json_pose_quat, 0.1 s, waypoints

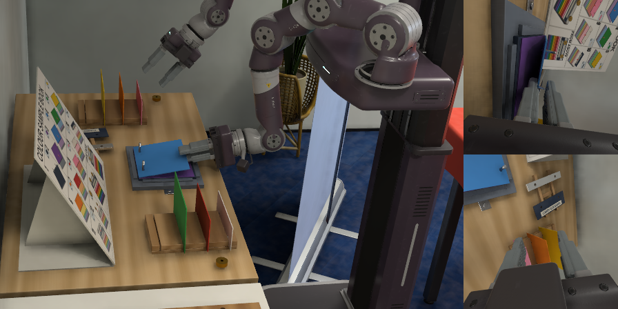R 525 -168 184, 65 4 -76, 76 -1 65, 50. L 468 9 46, 98 0 -20, 20 -1 98, 13. Base. Camera 769 1667 996, -22 -85 -49, -98 20 9
{"right": {"position": [0.525, -0.168, 0.184], "rotation": [0.232, 0.662, 0.663, 0.261], "gripper": 0.050}, "left": {"position": [0.468, 0.009, 0.046], "rotation": [0.444, 0.552, 0.545, 0.448], "gripper": 0.013}, "base": [0.000, 0.000, 0.000]}

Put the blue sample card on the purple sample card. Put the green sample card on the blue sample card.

{"right": {"position": [0.536, -0.212, 0.172], "rotation": [0.182, 0.687, 0.683, 0.169]}, "left": {"position": [0.446, 0.011, 0.062], "rotation": [0.439, 0.555, 0.547, 0.447]}}
